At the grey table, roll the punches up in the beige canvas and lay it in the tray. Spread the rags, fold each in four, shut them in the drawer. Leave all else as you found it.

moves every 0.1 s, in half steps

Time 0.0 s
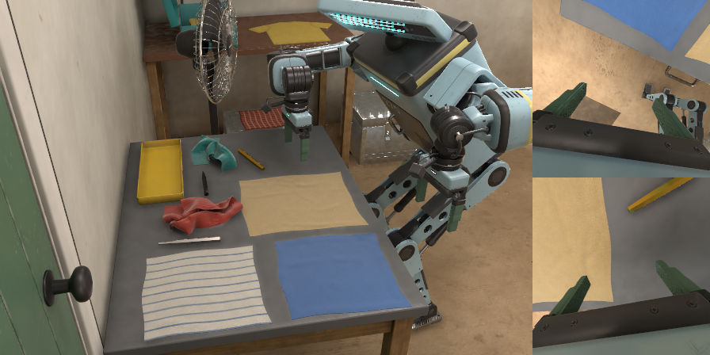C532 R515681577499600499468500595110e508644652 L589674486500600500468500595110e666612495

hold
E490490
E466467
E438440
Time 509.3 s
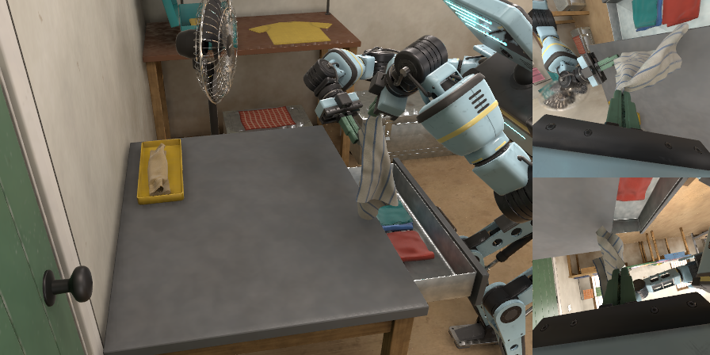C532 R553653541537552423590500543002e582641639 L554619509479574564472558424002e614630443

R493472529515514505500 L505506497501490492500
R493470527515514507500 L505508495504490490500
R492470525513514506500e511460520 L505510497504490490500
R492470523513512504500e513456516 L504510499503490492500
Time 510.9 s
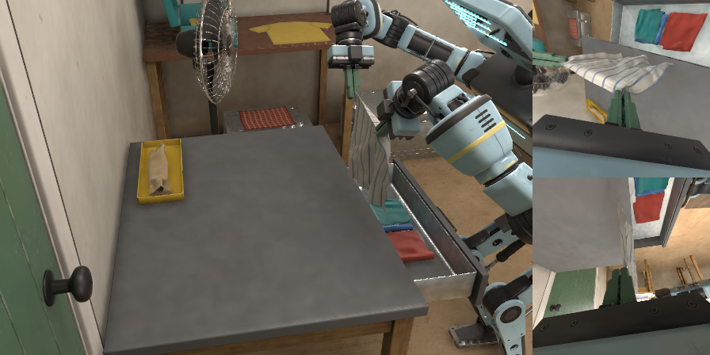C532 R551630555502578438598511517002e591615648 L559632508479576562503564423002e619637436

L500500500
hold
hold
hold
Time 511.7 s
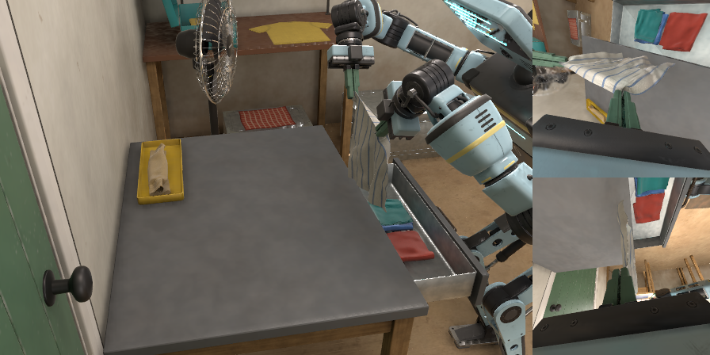C532 R550630555502578438598511517002e591615648 L559632508479576562503564423002e619637436

hold
hold
hold
hold
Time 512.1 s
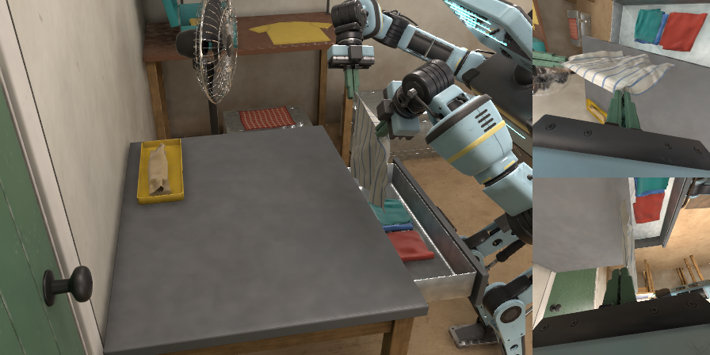C532 R550630555502578438598511517002e591615648 L559632508479576562503564423002e619637436

hold
hold
hold
hold
hold
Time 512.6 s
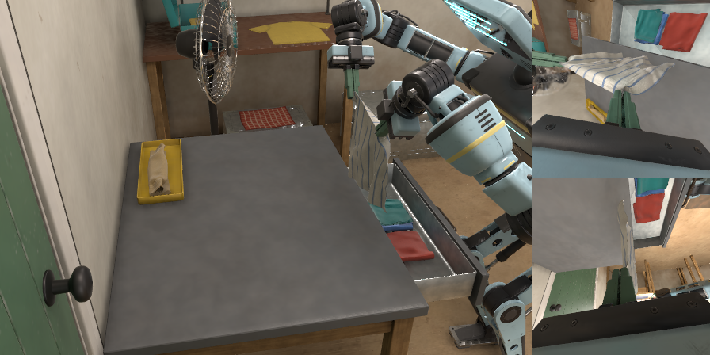C532 R550630555502578438598511517002e591615648 L559632508479576562503564423002e619637436

R502514500500500502500 L504516501498498500500
R504530501501500504500 L506530501496498499500
R504536503503502505500 L504536501494498499500e510510488
R500534502505502505500 L500534500494500499500
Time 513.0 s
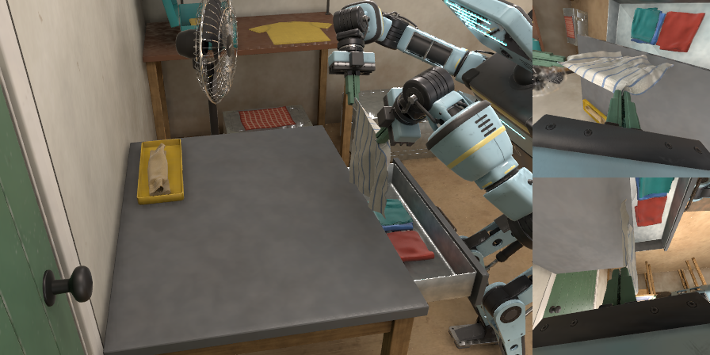C532 R551635555500579439598513516002e591617650 L560637508479577560504562421002e620639435

R492534499505500507500 L492534497494500501500
R482536497505500509500e498500498 L483536495493498505500
R470538495507502509500e494500489 L471536493491498507500
R463534494507502509500 L463536494491498507500
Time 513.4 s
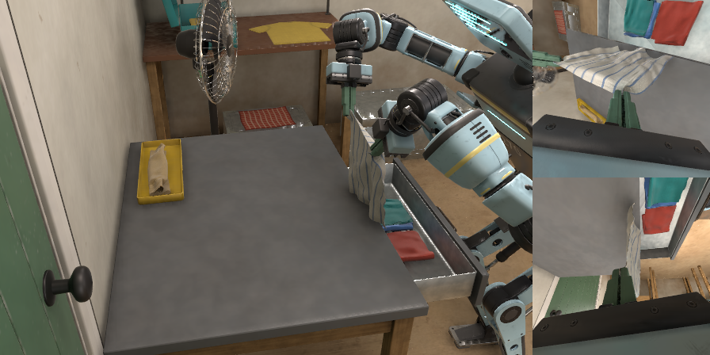C532 R547643554494582442597518516002e591618649 L556645507476580555503557418002e620641435

R459536493507502509500 L457536493491498507500
R457536493507502509500 L455538492491498507500
R458538495507502509500 L459536493491498507500
R463538494504502511500 L463536494491498507500
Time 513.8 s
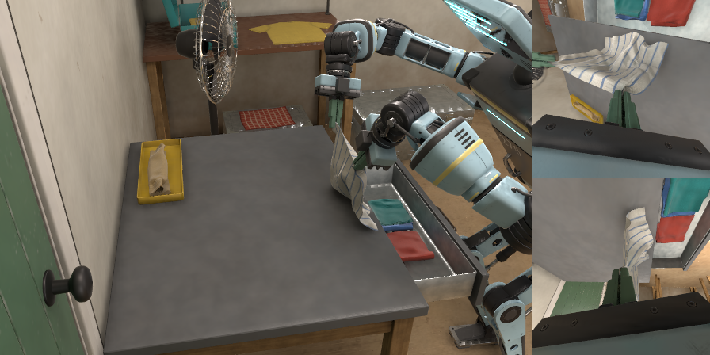C532 R538651553489584447596523516002e588620645 L547653506472582549502552415002e617643438

R463536494504502511500 L463536494490498509500
R463536494506502511500 L463536494490496509500
R463536494506504511500 L463536492490496509500
R463536494506504511500 L463538494490498509500
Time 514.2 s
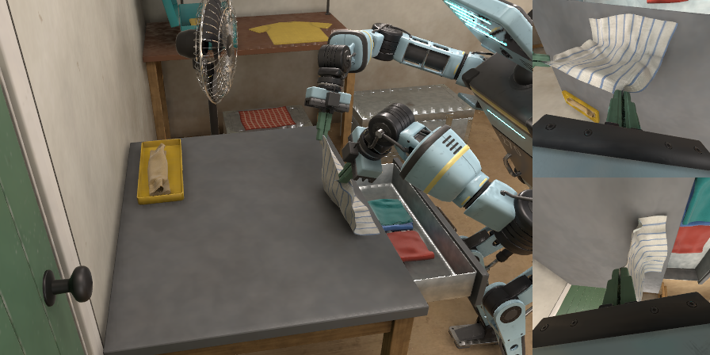C532 R529659552481585451594531515002e585623641 L538661504465583543501546411002e615646440

R463536494506502511500 L463536494490498509500
R463536494506502511500e491506478 L463536494490498509500
R463538494507502509500e492506476 L463538494491496507500
R462538496506504511500 L463536494491496507500
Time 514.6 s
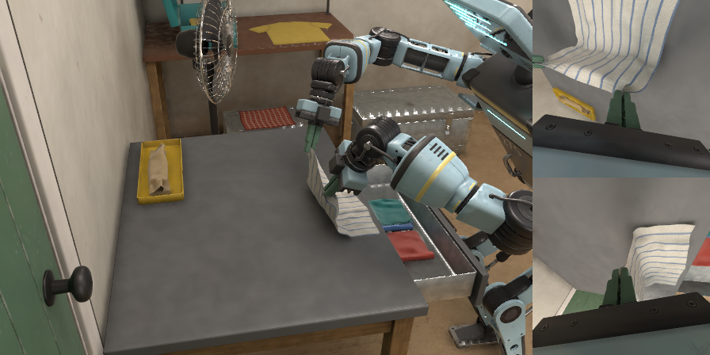C532 R521668550473585455592537516002e583625635 L530669503460584536500540408002e613648444

R463538494504504511500 L463536492490496509500
R463536494504504511500 L463538494490496509500
R463536494504504511500 L463538494490496509500
R463538494506504511500 L465536492488496508500
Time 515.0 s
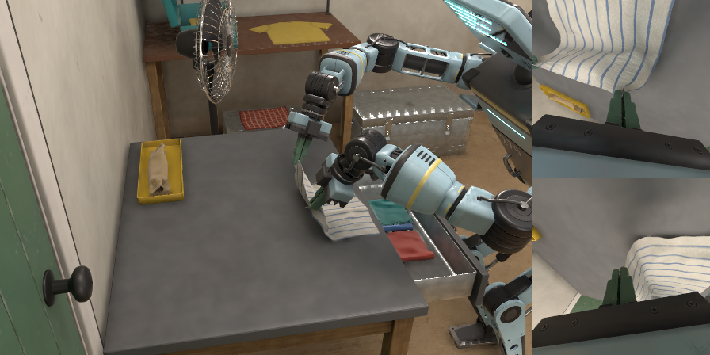C532 R513676549465584459589543514002e581628630 L521678502454584529500533406002e611650448

R464536494506502511500 L464534494490496509500
R464534494506502511500 L464534494490496509500e491500517
R466532496505504509500 L464534494491496507500e490502521
R466532494505504507500 L467530492493496505500
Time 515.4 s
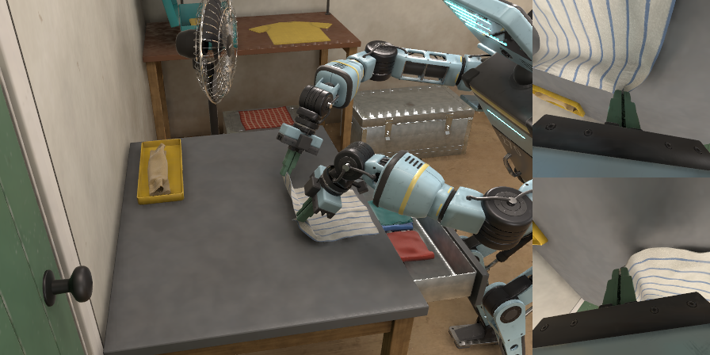C532 R505684547458583464586549515002e580632624 L513685500449583522501526403002e609651452

R466532494505504507500 L466532494493496505500
R467530492505504509500 L466530494493496505500
R468530495507504509500 L468528495493498505500
R470526497507504507500 L470526495495498505500
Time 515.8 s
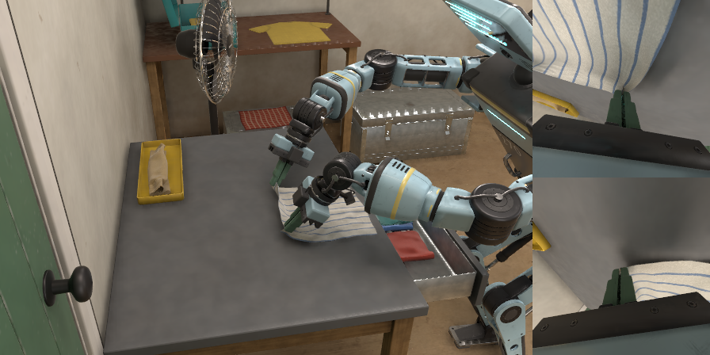C532 R497691546453582469583553514002e579637617 L506692499445582516503521402002e606654459

R482516497 L482516497497498504500
R494504499
hold
hold
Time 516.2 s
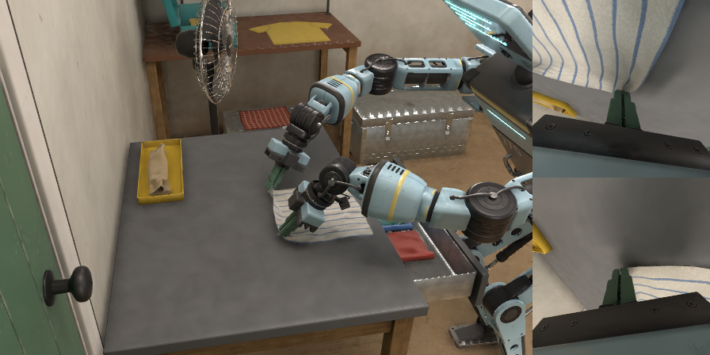C532 R495692546451582470583554514002e579638614 L504694499444581515503520402002e606654461

hold
R506480499500502498500 L506480501
R514460500501502496500 L512460502500500498500
R520454503501500494500 L520454501501500496500
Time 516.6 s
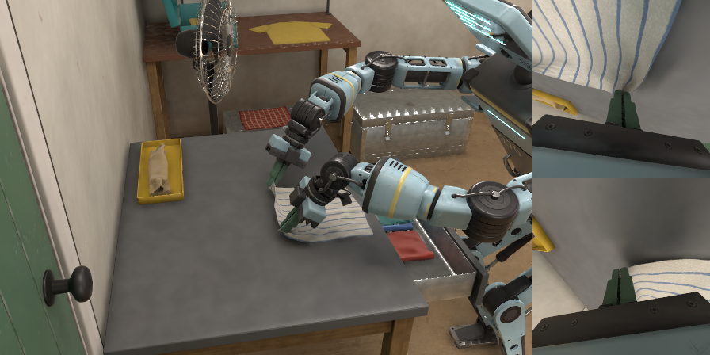C532 R496688546452583471584553514002e579635615 L505690499444582515503520402002e606652459

R523460506501500492500 L524458504501500494500
R528460505501500494500 L528460505
R536458504501500496500 L536460506500500500500
R543460507e509460534 L543462507
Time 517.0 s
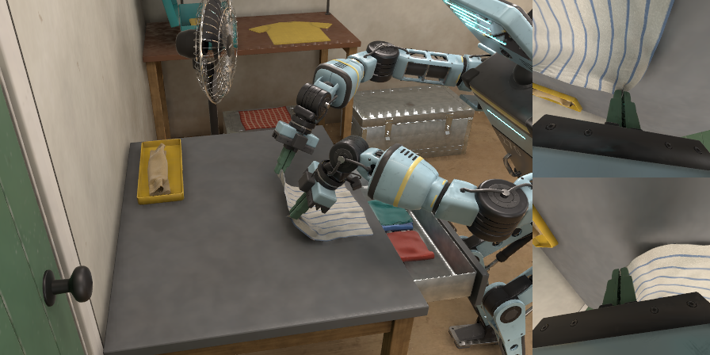C532 R502680547455585471586550514002e580629619 L510682500446583515504521402002e607649454

R547462508501500496500 L547462508500500502500
R549472508 L549470508
R551484509501500496500 L549484508500500502500
R549496508500500500500 L547496508497500506500
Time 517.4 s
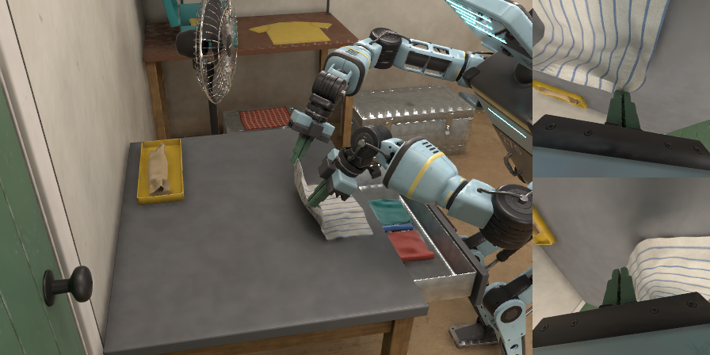C532 R514673549457586472587548514002e582622627 L522674502444582515504521402002e612648447

R549506508501502504500 L547508508497500508500
R549516508503502507500 L547518508496500510500e524512464
R549522508503500507500e510486524 L545524508496500512500
R549526508501500506500 L543524507498498512500
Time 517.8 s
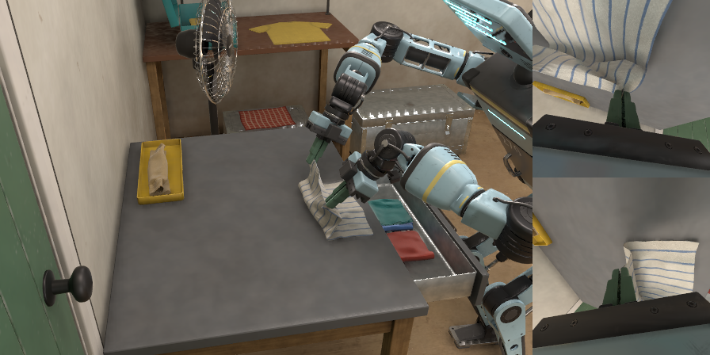C532 R525676551454585474585551514002e584619634 L533678503438578513502518402002e617650439

R545524508501502506500 L541526509498498512500
R541528507501502506500 L539528509496498512500
R537530506503502507500 L536530506494498509500
R536532506503502507500 L532532505494498509500
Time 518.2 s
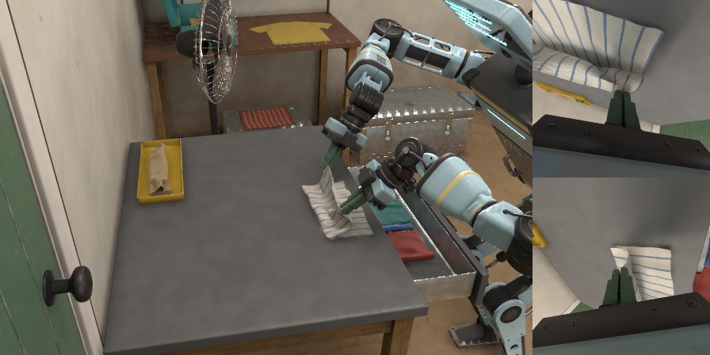C532 R534682552449582475582555514002e585619638 L542683505432572510502516401002e621655435

R532532505503504509500 L530532505494496509500
R528530505503504509500 L528532505494496509500
R526528504503502507500 L526528504494498509500
R524524504501502506500 L522526504495498507500
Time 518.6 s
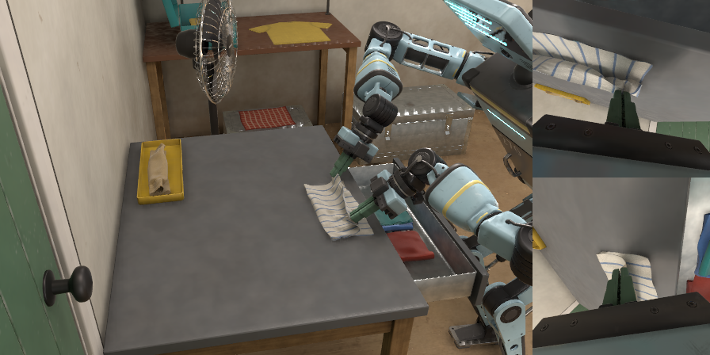C532 R541689553443579478579560513002e585622638 L548690506426567506504512401002e623660434

R522522504501502506500 L518522503495496507500
R518518503501500504500e498504498 L514518502495496507500
R514514502501500504500e499498496 L510516502497496506500
R508508501e499502496 L506510501
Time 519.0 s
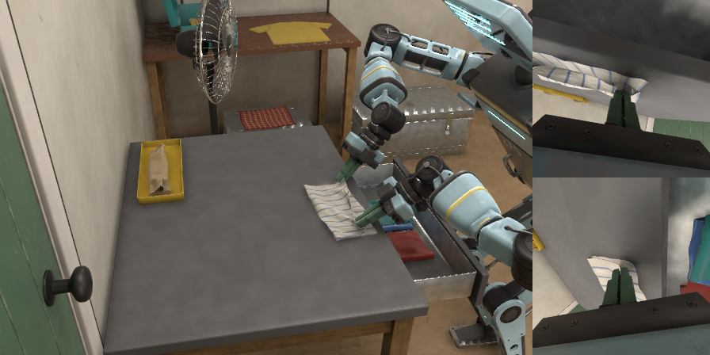C532 R545693554440577479577563513002e584623638 L552695507423564501506509401002e623663435

hold
L500502500498500500500
L500498500
hold
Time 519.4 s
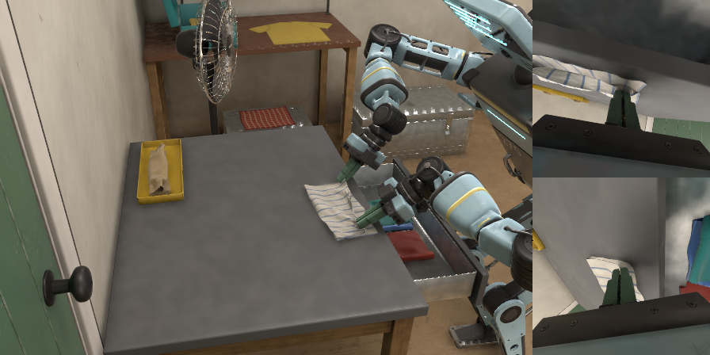C532 R545693554440577479577563513002e584623637 L552695507423564501506508401002e623664435

hold
hold
L502500500500502510500
R502502500 L504498501499502520500
L506498501496502524500
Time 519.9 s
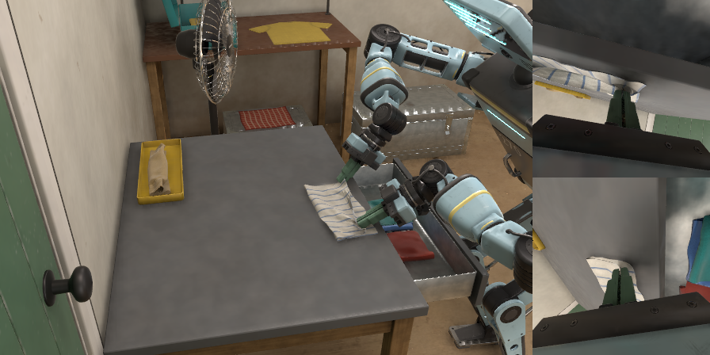C532 R545693554440577479577563513002e584624637 L552695507418558501505509400002e625665434

R502500500 L506498501496502524500
R502500500 L506498501498502524500
L506498499498502524500
R502502500 L508498499496502524500
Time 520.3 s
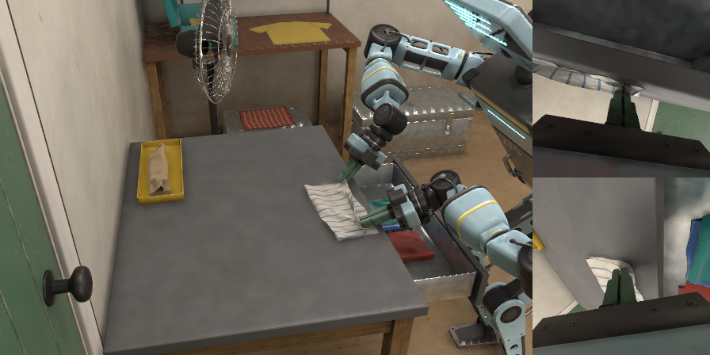C532 R545694554440577479577563513002e584624638 L553694507410544501502507400002e628670433

L506500501496502524500
R502500500 L506498501496502524500
R502500500 L506498501496502522500
L504498501500502514500
